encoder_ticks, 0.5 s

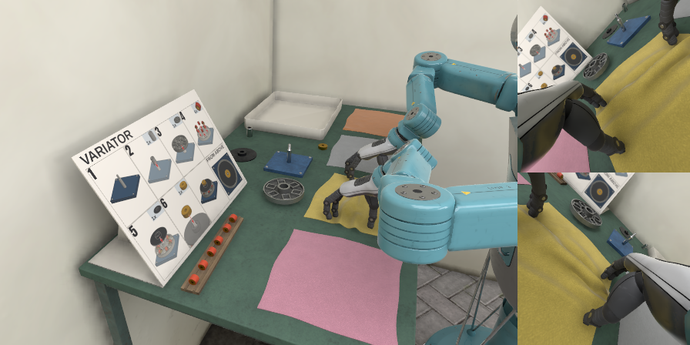R joints 111 32 -105 130 48 -86 105, 486 -95 15, 1 0 -100, 100 -3 1, 77, tips 15 3 124, 21 88 126, 4 100 125. L joints 106 37 -101 130 46 -84 97, 491 103 14, 1 -1 -100, -100 3 -1, 78, tips 15 -1 124, 21 -88 126, 4 -99 125. Torso joints 160. Base. Camera 408 853 565, 35 -79 -50, -92 -40 0
3308,2417,848,3525,2593,1073,3242,77,15,3,124,21,88,126,4,100,125,3257,2466,898,3530,2566,1088,3152,78,15,-1,124,21,-88,126,4,-99,125,160,0,0,2048

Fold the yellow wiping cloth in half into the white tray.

3307,2419,847,3527,2596,1074,3242,0,19,55,112,20,53,120,4,74,123,3257,2469,897,3532,2569,1089,3152,0,19,-56,112,20,-48,117,4,-69,122,159,0,0,2048
